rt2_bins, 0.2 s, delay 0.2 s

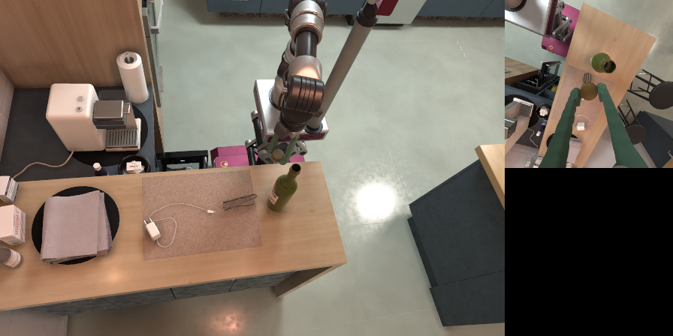R 237 456 1388, 0 1 -100, -55 84 1, 33. Camera 504 901 2219, -20 -43 -88, -98 15 14

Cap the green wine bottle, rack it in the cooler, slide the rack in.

0 111 135 127 128 129 155 254
